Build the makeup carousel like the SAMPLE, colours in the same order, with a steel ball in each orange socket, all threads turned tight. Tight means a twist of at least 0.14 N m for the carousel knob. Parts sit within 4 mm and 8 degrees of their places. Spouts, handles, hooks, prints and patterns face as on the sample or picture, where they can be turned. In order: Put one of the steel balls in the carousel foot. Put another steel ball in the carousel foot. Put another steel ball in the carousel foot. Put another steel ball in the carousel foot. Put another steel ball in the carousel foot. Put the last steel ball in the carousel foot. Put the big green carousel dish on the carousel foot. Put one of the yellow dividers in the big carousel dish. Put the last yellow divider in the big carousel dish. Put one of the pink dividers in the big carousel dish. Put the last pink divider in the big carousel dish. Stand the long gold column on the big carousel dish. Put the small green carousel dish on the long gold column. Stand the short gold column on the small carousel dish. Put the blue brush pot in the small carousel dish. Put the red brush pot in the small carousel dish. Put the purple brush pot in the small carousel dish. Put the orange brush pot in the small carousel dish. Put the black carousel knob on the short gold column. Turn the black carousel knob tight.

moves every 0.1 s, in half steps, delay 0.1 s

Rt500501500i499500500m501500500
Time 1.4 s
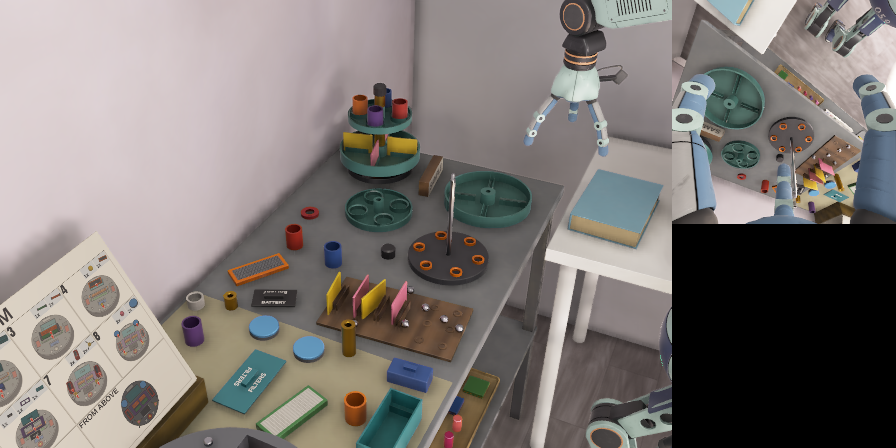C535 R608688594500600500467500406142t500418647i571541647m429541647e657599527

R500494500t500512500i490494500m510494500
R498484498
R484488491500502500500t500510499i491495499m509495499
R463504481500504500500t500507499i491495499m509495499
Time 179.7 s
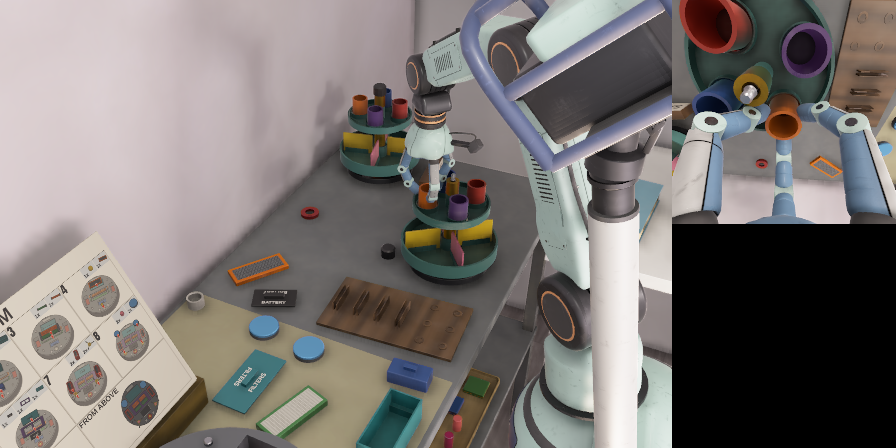C535 R537706576501600501421501438031t500476646i520512646m480511646e564606502

R500500500500498500500
Ri490494496
hold
Rt500506498i492495497m508495497
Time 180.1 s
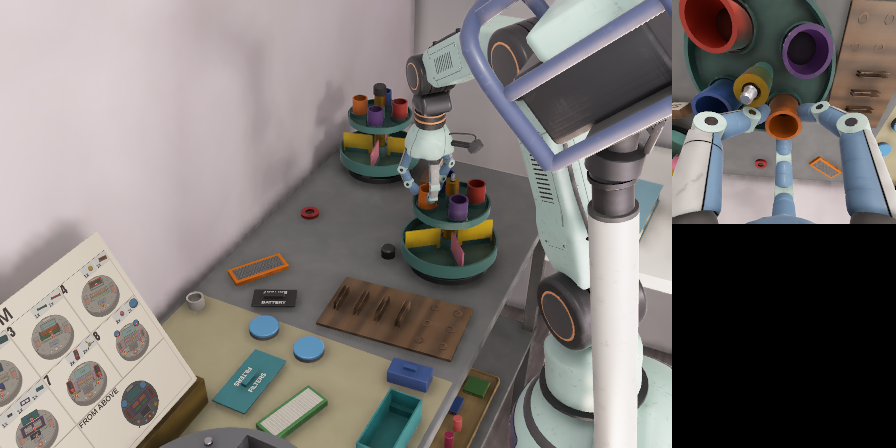C535 R537707576501600501422501438031t500476646i520512646m480511646e564606502

Rt500502499i497499499m503498499
R500498500t500499500i501501500m499500500
R500496500t500497500i502502500m497502500
R500492500t500495500i504503500m496503500
R500482500t500488500i510506500m489507500
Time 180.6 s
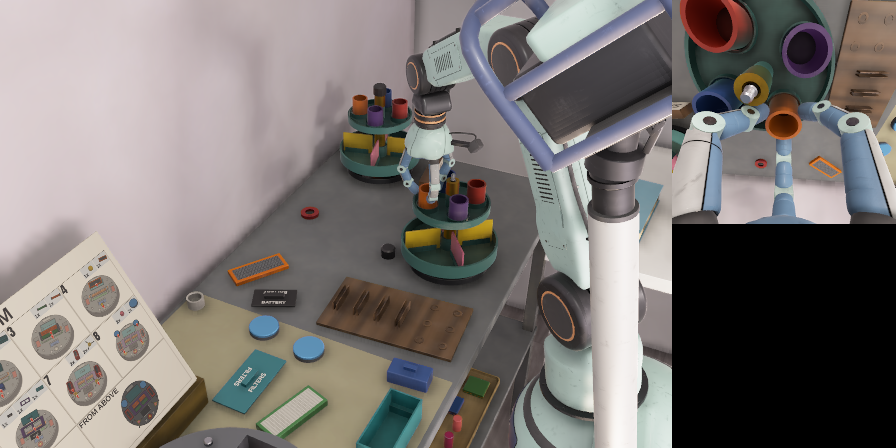C535 R537706575501600501422501438035t500474646i522513647m478512647e564606502

R498470500500502500500t500491500i509505500m491505500
R487462505500512500500
R472460510500526500500
R452466516500544500500
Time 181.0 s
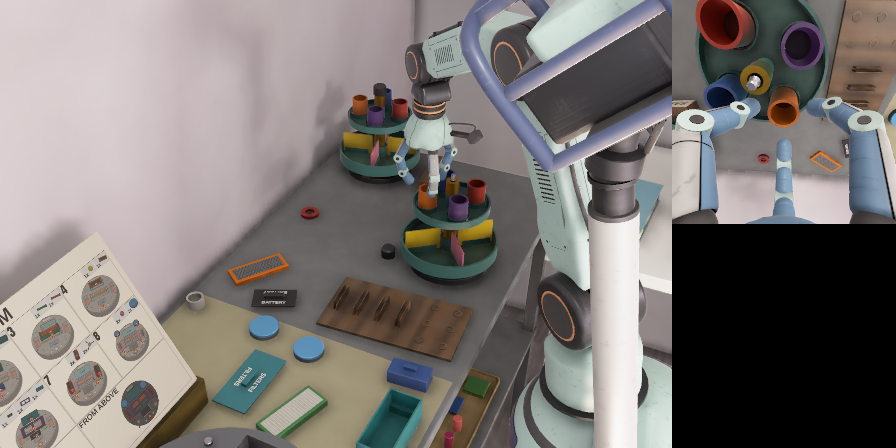C535 R536700576501600501419501441056t500464646i531518647m469518647e565605501

R436474524500558500500t500500501
R430494525500564502500
R436516524500566502500
R449542519500568502500
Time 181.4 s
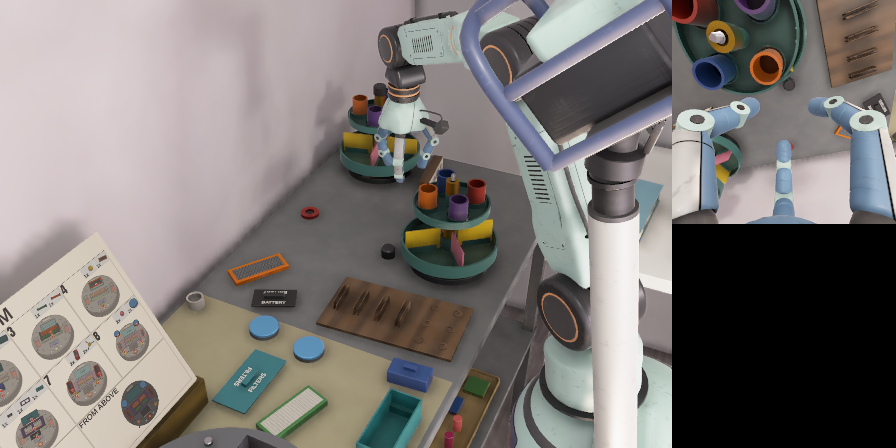C535 R523695580501600501403501477057t500463647i532518647m469518647e560608505

R464564514500568502500
R477574509500568502500
R487580505500568502500
R492580502502566502500
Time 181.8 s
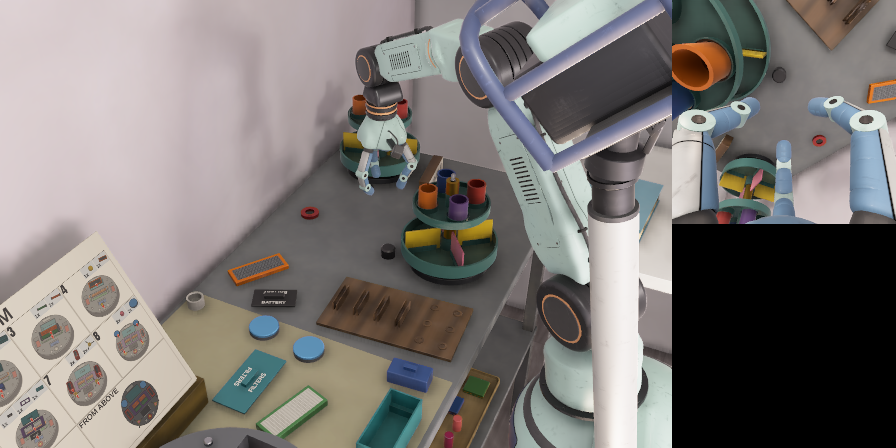C535 R514707583501600500404501529057t500463647i532518647m468518646e554614513

R496580501500566500500
R498582500500568500500
R498580500500566502500
R500570498500560502500
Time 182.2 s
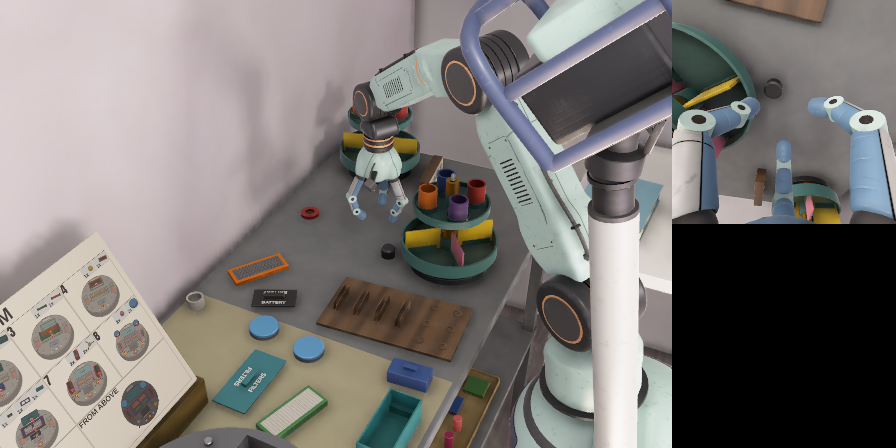C535 R513725584501600500430501572057t500463647i532518647m468518646e550619519

R502560500500552500500
R500544500502534500500
R500530500502520500500
R502514500
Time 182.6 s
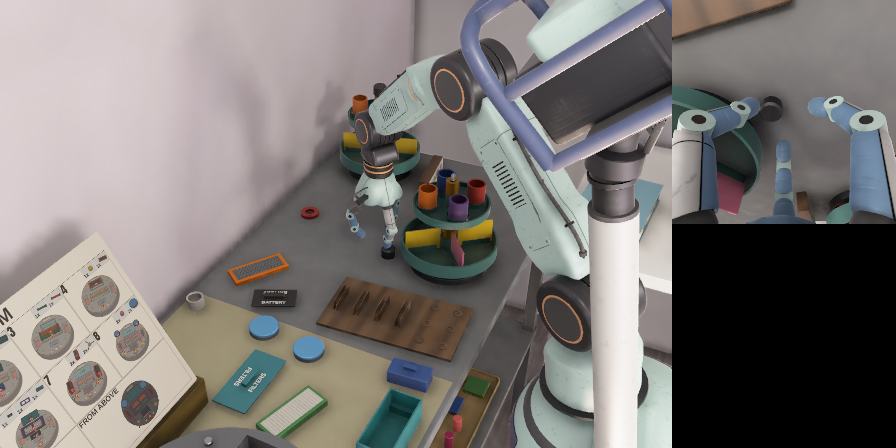C535 R513739584500600500462500592057t500463647i532518647m468518646e547624523

hold
R500500500500500502500
hold
hold
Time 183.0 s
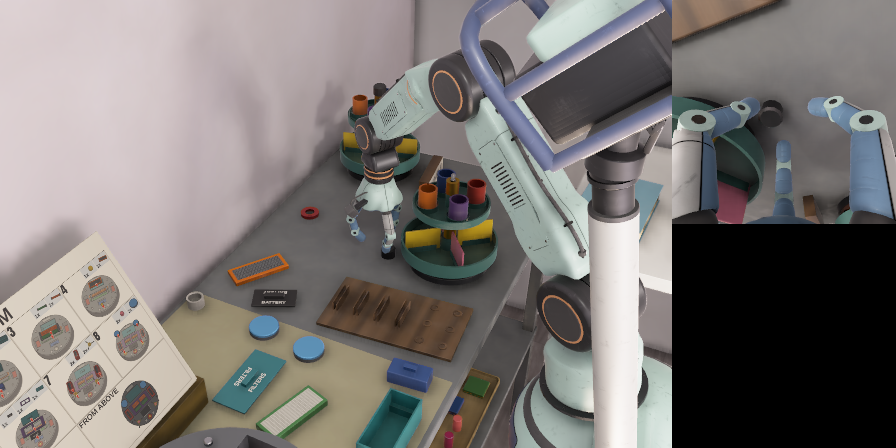C535 R513741583500600500465500594057t500463647i532518647m468518646e547625524

R510510498t500506500i496497500m504498500
R520524496
R520530496t500506500i496498500m504498500
R514528497t500506500i496498500m504498500
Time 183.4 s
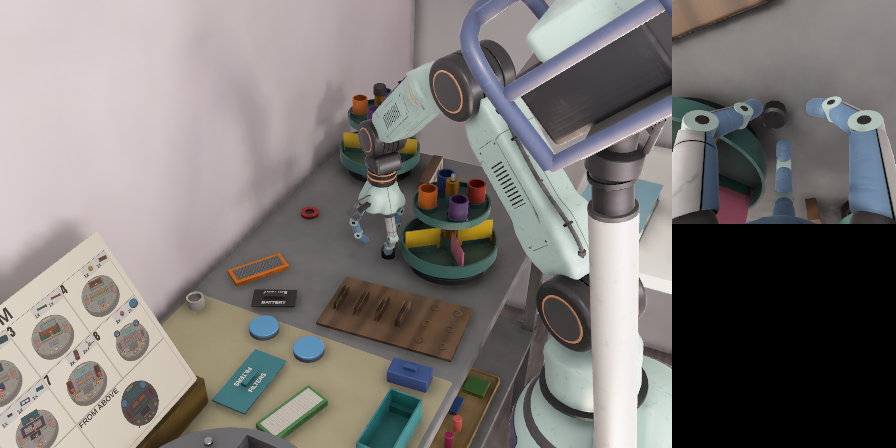C535 R515743583500600500465500594050t500468647i529517647m471517646e547625525

R508522498t500506500i496498500m504498500
R502512500t500506500i496498500m504498500
Rt500506500i496498500m504498500
Rt500506500i496498500m504498500
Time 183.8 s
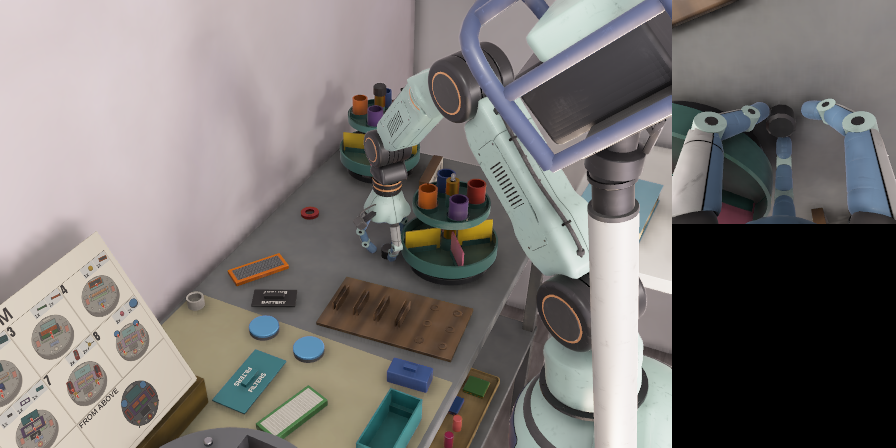C535 R517748583500600500465500594039t500475647i525514647m475514646e547626526

R500500500t500506500i496498500m504498500
Rt500506500i496498500m504497500
Rt500500499i496497500m499500500
Ri496497500
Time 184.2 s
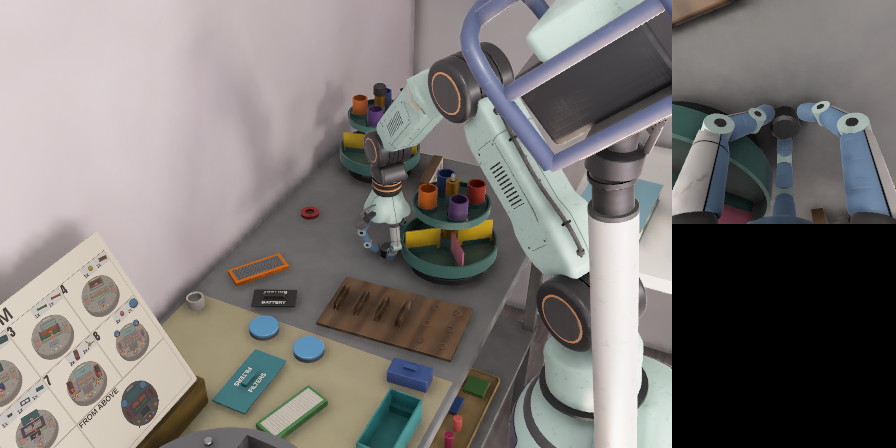C535 R517748583500600500465500594030t500481647i520512647m478514647e547626526

Rt500504499i499499500m503497499
Rt500509498i496498498m508495497
Rt500510497i494497497m511494496
Ri493496496
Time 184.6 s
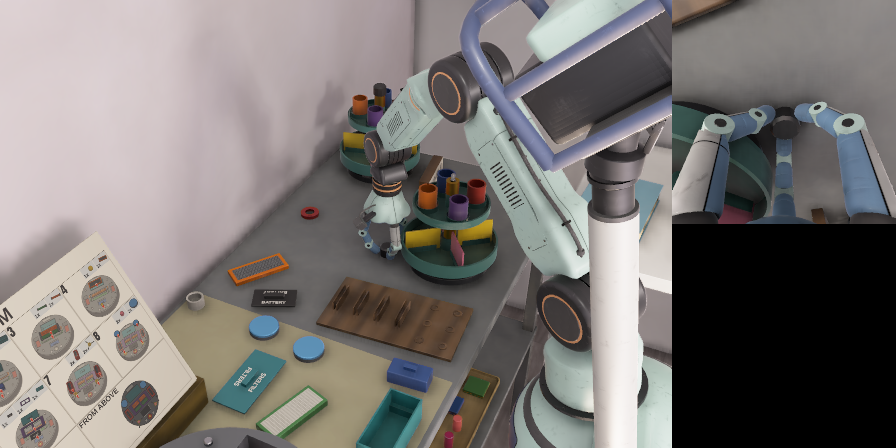C535 R517748583500600500465500594028t500482647i519511647m478513647e547626526

R498498500m509493496
R494488501
R492478502
R494472501500498500500
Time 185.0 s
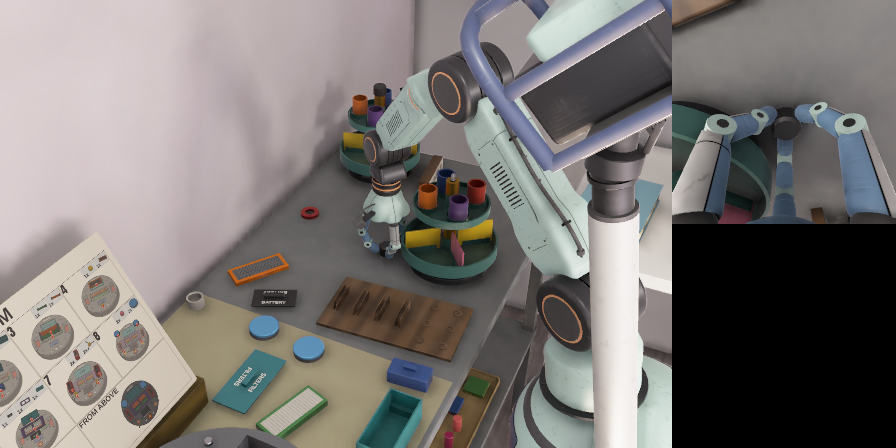C535 R516747583500600500465499594026t500483647i519511646m479513647e547626526

R498468500500494500500
R500446500498484500500
R500424500498474500500
R500410500500470500500
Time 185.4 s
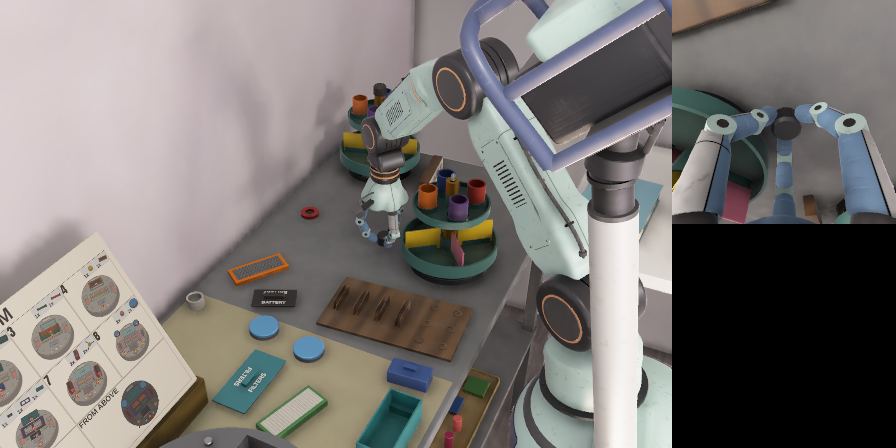C535 R516738583499600500459500591026t500483647i519511646m479513647e549623523

R504406499500468500500
R510402500498466500500
R516402499498466498500t500508496i491495496m511493495
R527410494500466498500t500509496i490495496m512492495
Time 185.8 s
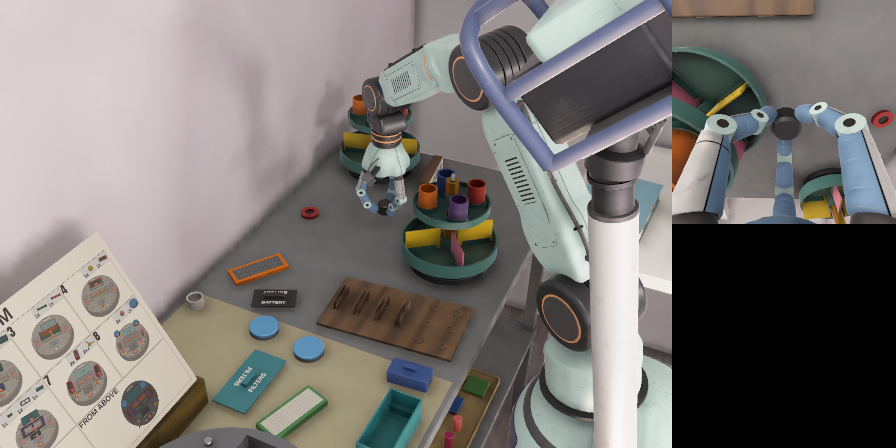C535 R517718583499600500438500579026t500483647i519511646m479513647e554615515

R541416491500466500500
R555426488498468500500i490494495
R566440486498468500500
R578456483498468500500
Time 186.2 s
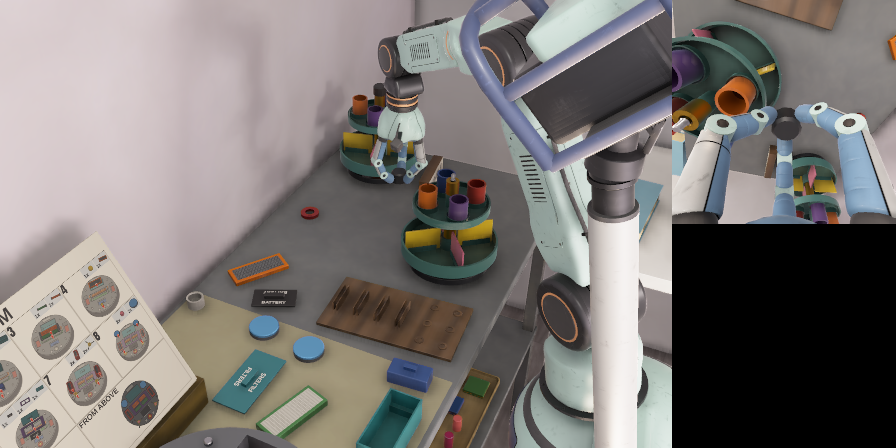C535 R525699581499600499420500561026t500483646i518511646m479513647e561609507

R584470482498470500500
R578484483500472500500
R566494484500476500500
R545498490500486498500
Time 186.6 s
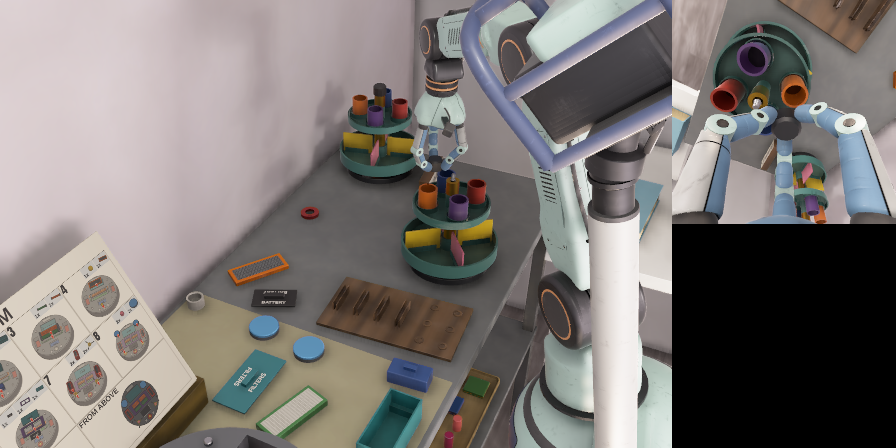C535 R543692578498600499409499541026t500483646i518511646m479513647e568604499

R527500494500494498500t500507497i491496497m511493496
R514502497500496498500i493497497m510494496
Rt500506498
hold
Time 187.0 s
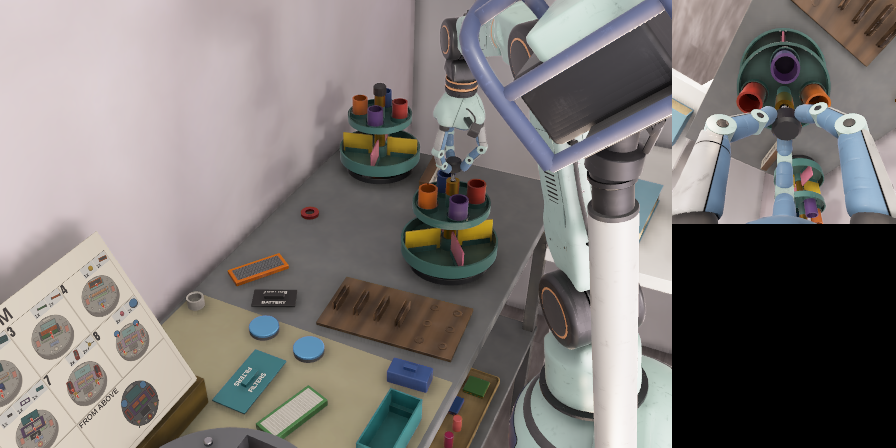C535 R550692576499600498406499534026t500483646i518511646m479513647e569603497

hold
hold
R500502500
R500506500502500502500
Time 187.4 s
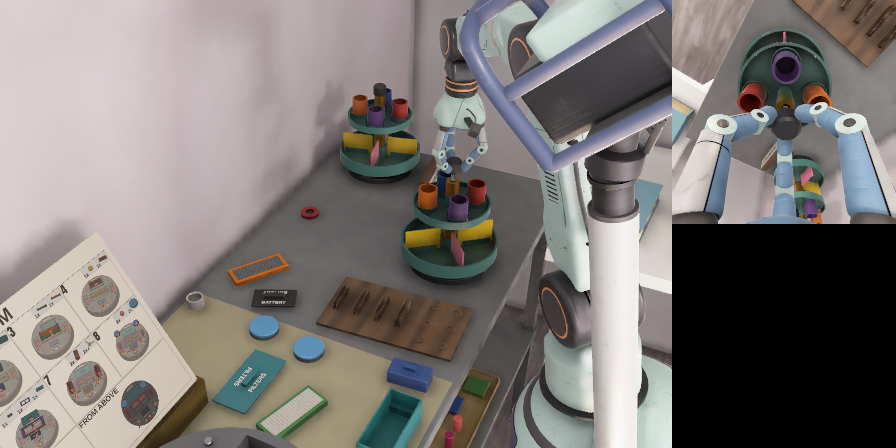C535 R550692576499600498406500533026t500483647i518511646m479513647e569603497

R500510500
R502510500
R500510500502500500500
R500510500
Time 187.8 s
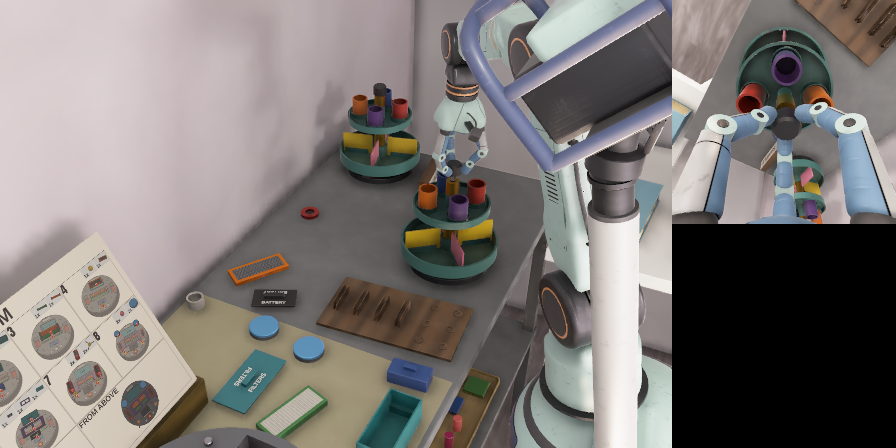C535 R550694576499600499406499533026t500483647i518511646m479513647e569603497

R500508500
R500510500
R500510500
R500508500
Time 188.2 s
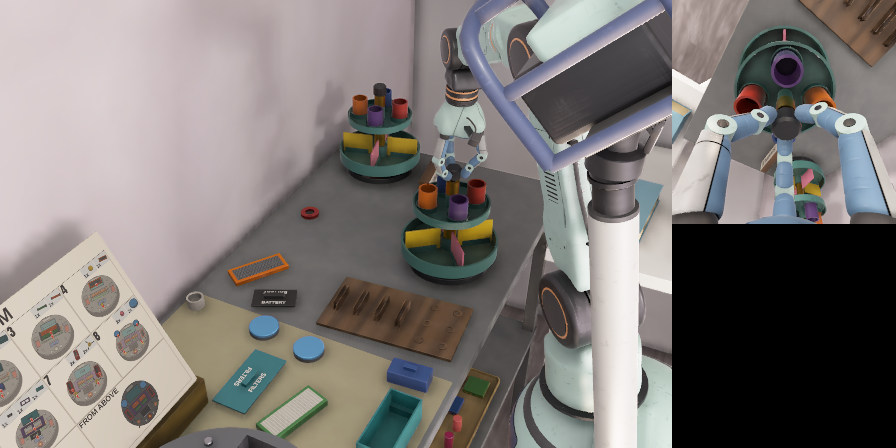C535 R550696576499600500406499533026t500483647i519511646m479513647e569603497

R500508500
R500500500t499507497i492497497m511492495
Rt499508497i490497497m512492495
Rm511492495
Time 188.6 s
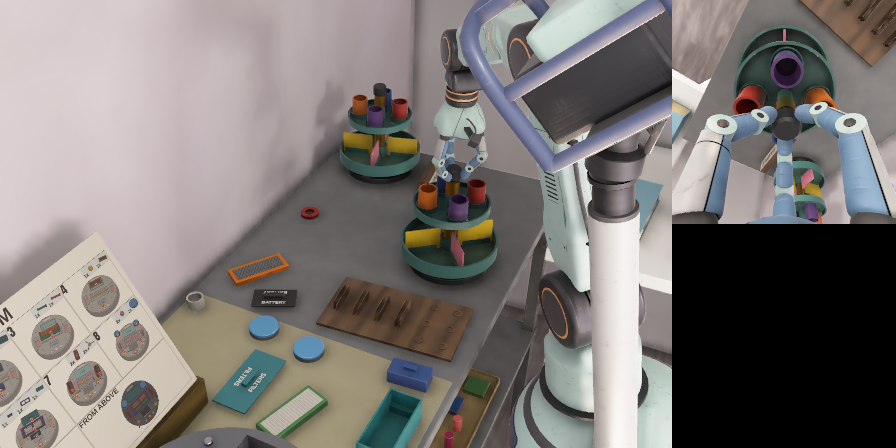C535 R550696576499600500406499533026t500483647i519511646m479513647e569603497

Rm512492495
Rm511492495
hold
Rt499507497i491497496m510493495
R500502500500520500500t499506497i493498497m509494496
R498502500500550500500
R498502500498568500500i492497497m511492495
R498502500498574500500t499507497i491497496m512492495
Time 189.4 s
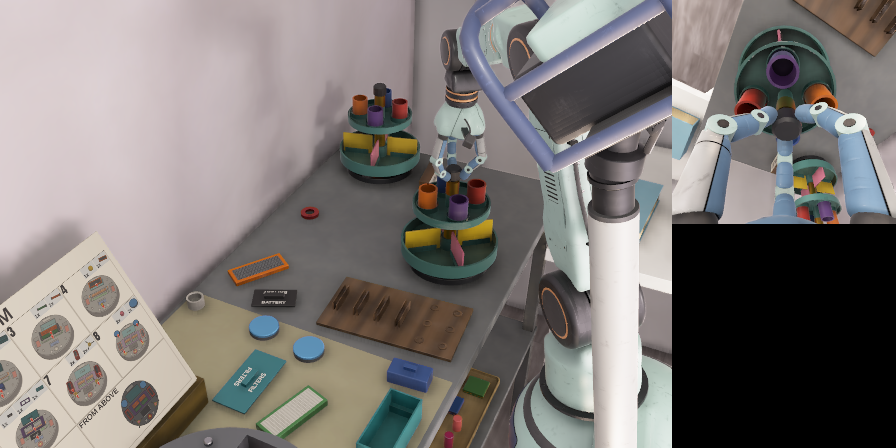C535 R550696576499600500413499549026t500483647i519511646m479514646e569603497

R496502501500574500500t499508497i489496496m513491495
R496502499500572500500m513491494
R496502501498572500500m512492495
R496502501498574500500
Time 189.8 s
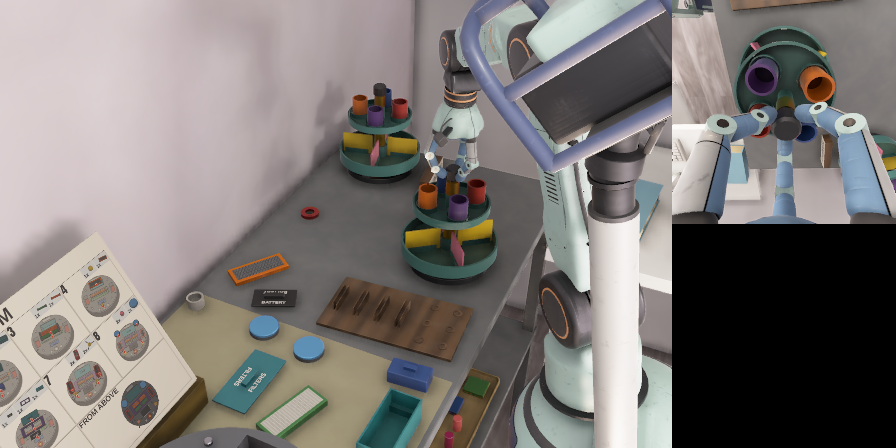C535 R550696576499600500452499588026t500483647i519511646m479513646e569603497

R496502501500574500500
R496502501500574500500
R497504503498574500500
R497502503498574500500
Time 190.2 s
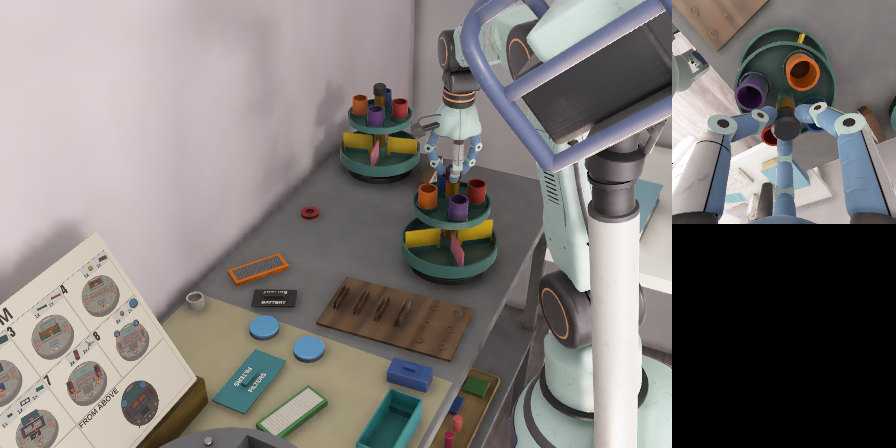C535 R549696576499600500506500600026t500483647i518511646m479513647e569603497

R498502502500574500500
R498502502500574500500
R498502502498574500500
R499504504498574500500
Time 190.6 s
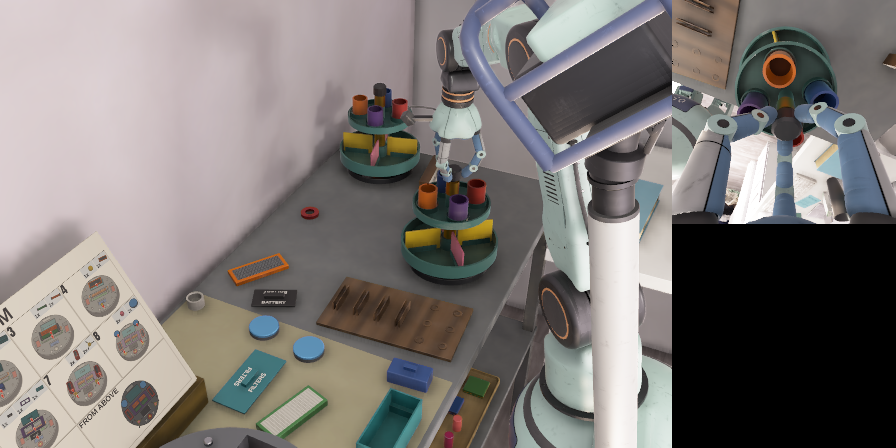C535 R548696577499600501558500581026t500483647i518511646m479513647e569603497

R499502504500574500500
R499502504500574500500
R499502504498574500500
R501502504498574500500
